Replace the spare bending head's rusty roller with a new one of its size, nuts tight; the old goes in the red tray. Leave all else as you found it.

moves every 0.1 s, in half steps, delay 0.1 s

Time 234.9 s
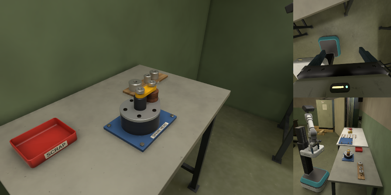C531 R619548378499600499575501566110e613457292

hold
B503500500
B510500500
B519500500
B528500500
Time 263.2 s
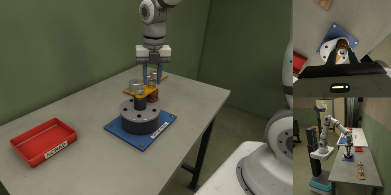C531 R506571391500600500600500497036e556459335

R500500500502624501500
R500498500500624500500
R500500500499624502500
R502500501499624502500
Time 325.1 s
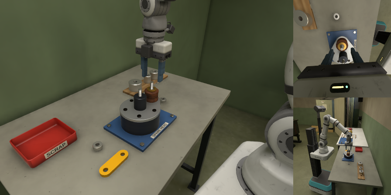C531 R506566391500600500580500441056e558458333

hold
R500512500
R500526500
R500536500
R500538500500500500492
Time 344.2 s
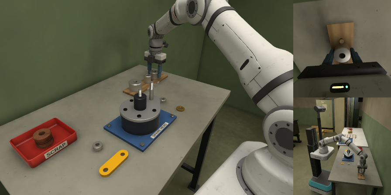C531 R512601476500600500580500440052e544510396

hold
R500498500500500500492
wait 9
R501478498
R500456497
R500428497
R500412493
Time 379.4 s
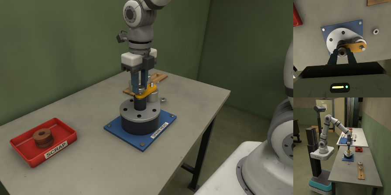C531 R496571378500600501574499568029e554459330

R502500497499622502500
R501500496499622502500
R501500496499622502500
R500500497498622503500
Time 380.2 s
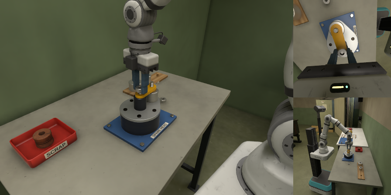C531 R496572378501600500565500424029e554459330

R497500498500540500500
R498500499500540500500
R498500499499544502500
R498500499499572502500
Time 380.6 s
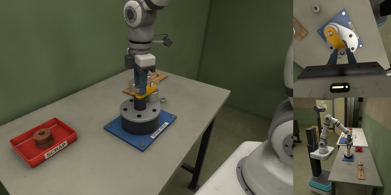C531 R496572378500600500539500408029e554459330

R498500499499596502510
R498500499500580500507
hold
R498500499500468500500
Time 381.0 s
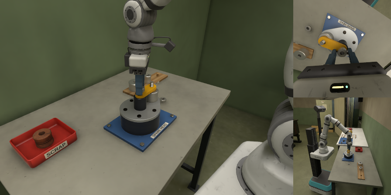C531 R496572378501600500486500401036e554459330

R500500500500410500500
R500500500500382500500
R500500500500376500500
R500500500500376500500
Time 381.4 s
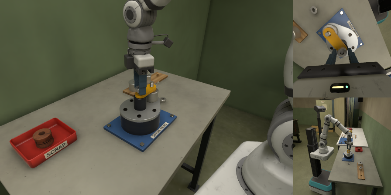C531 R496572378500600500547500412036e554459330

R500500500501376498500
R500500500501376498500
R500498500501376498500
R500498500500376500500
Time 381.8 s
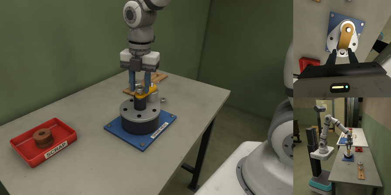C531 R496572378500600500598500481036e554459330

R501500498498376499500
R500500500501376498500
R500500500501376498500
R500500500501376498500
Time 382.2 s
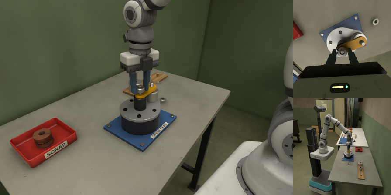C531 R496572378500600500576500565036e554459330

R502500501501378498500
R500500500501378498500
R501500498501376498500
R500500500500376497500
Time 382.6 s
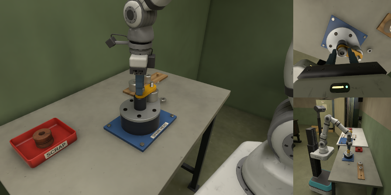C531 R496572378500600500497500600036e554459330

R500498500500376497500
R500500500500376500500
R500500500500376500500
R502500501500376500500
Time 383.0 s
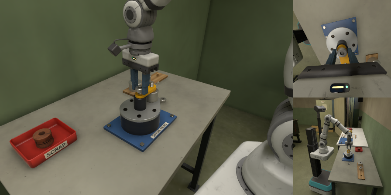C531 R496572378500600500420500560036e554459330

R500500500501376498500
R500498500501376498500
R500498500501384498489
R500500500500426500500
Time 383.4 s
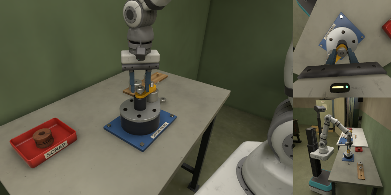C531 R496572378500600500403500475036e554459330

R500500500500472500500
hold
R500500500500500500500
hold
R500500500500500500495
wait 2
R500500500500550500500
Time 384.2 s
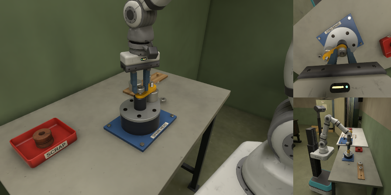C531 R496572378500600500411500454029e554459330

R500500500499598502500
R500500500499620502500
R500500500499622502500
R500500500499622502500
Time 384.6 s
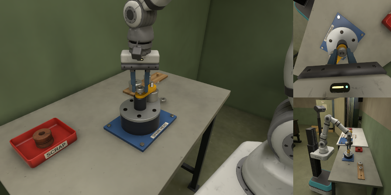C531 R496572378500600500400500508029e554459330

R500500500500622503500
R500500500502622501500
R500500500500622500500
R500500500499622502500
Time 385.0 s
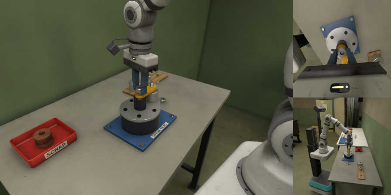C531 R496572378500600500443500582029e554459330

R500500500499622502500
R501500498499622502500
R501500498500622500500
R501500498499622502500
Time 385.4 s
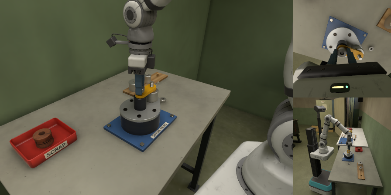C531 R496572378500600500527500596029e554459330

R501500498499616502500
R501500498499588502500
R501500498500560500500
R501500498500544500500
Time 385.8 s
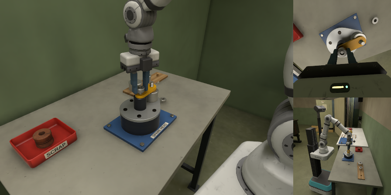C531 R496572378500600500587500549029e554459330

R501500498499540502500
R501500498499540502500
R500500497500546500500
R500500497500572500500
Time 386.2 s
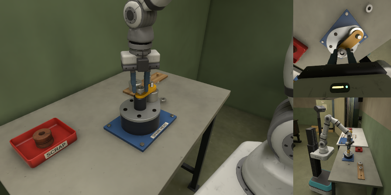C531 R496572378500600500598500519029e554459330

R500500497499602502500
R500500497499618502500
R500500497499622502500
R500500497500622503500
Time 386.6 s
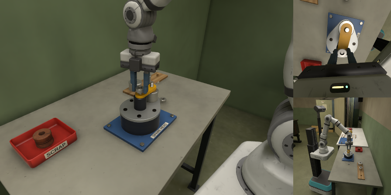C531 R496572378501600500589500455029e554459331

R498500499500622503500
R498500499500622503500
R498500499500616503510
R498500499499582502507
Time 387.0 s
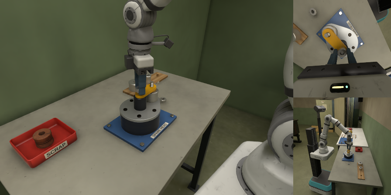C531 R496572378500600500522500402029e554459331

R498500499500536500500
R500498500500468500500
R500498500500412500500
R502500501500382500500
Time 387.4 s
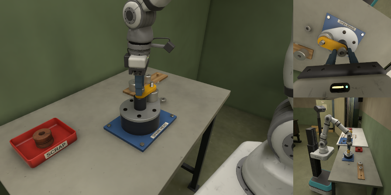C531 R496572378500600500495500400036e554459331

R500500500500376500500
R500500500501376498500
R500500500501376498500
R500500500500376500500
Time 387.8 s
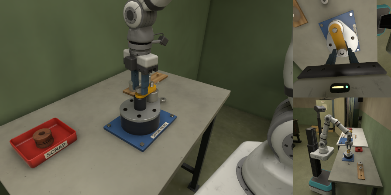C531 R496572378500600500573500432036e554459331

R500500500500376500500
R500498500501376498500
R500500500501376498500
R500500500501376498500
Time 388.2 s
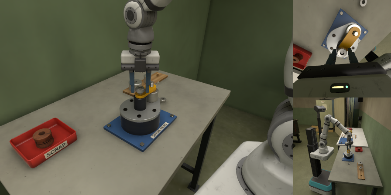C531 R496572378500600500599500515036e554459330

R503500500500376497500
R501498498500376497500
R500500500500376500500
R500500500500376500500
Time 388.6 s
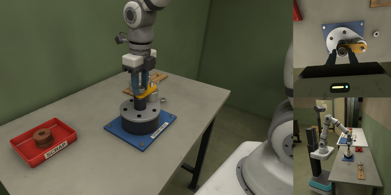C531 R496572378500600500550500587036e554459330

R500500500501378498500
R500500500501378498500
R500500500501376498500
R500500500500376500500
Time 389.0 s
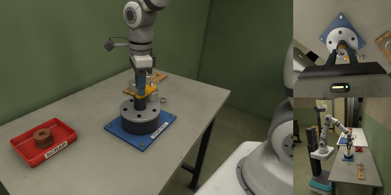C531 R496572378500600500464500593036e554459330

R500498500500376500500
R500500500501376498500
R500500500501376498500
R500500500501376498500
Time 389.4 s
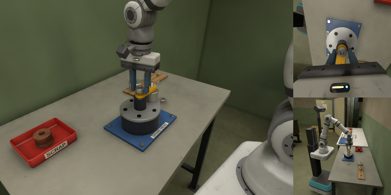C531 R496572378500600500405500530036e554459330

R500498500500384500489
R500498500500426500500
R500500500500472500500
hold
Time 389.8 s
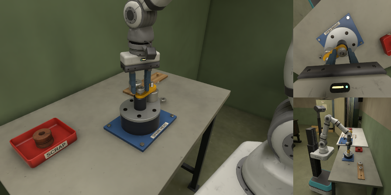C531 R496572378500600500410500456034e554459330

R500500500500500500500
hold
R500500500500500500495
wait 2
R500500500500550500500
R500500500500598500500
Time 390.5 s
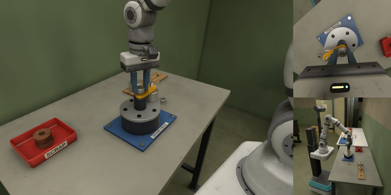C531 R496572378500600500410500457029e554459330

R500500500499620502500
R500500500499620502500
R500500500499622502500
R500502500500622500500
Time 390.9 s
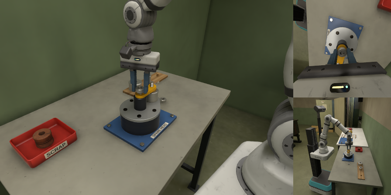C531 R496572378500600500408500540029e554459331

R500502500502622501500
R500502500500622503500
R500500500499622502500
R500500500499622502500
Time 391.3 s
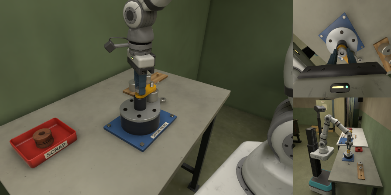C531 R496572378500600500473500596029e554459331

R501500498500622500500
R501500498499622502500
R501500498499622502500
R501500498499622502500
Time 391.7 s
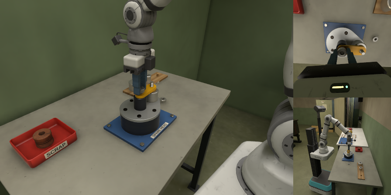C531 R496572378500600500557500582029e554459331

R501500498499622502500
R501500498499622502500
R501500498499622502500
R500500497499622502500
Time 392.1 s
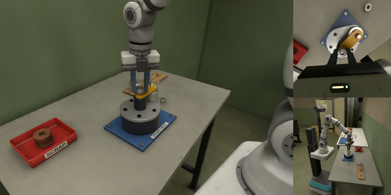C531 R496572378500600500600500509029e554459331

R500500497499622502500
R500500497500622503500
R500500497500622503500
R498500499500622503500
